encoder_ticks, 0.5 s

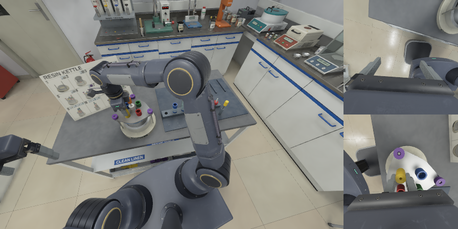R joints -40 43 -1 75 -15 75 -39, 454 65 184, 0 0 -100, 99 -11 0, 27. L joints -22 -19 -20 106 -26 93 2, 271 341 286, 0 0 -100, 0 -100 0, 110. Torso joints 485. Base. Head -22 55. Camera 38 -25 658, 53 -22 -82, -37 -93 0
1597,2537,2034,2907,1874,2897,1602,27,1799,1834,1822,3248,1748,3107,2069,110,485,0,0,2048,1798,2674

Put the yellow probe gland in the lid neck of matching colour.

1598,2538,2035,2909,1873,2895,1597,40,1799,1834,1822,3248,1748,3108,2069,110,485,0,0,2048,1798,2674
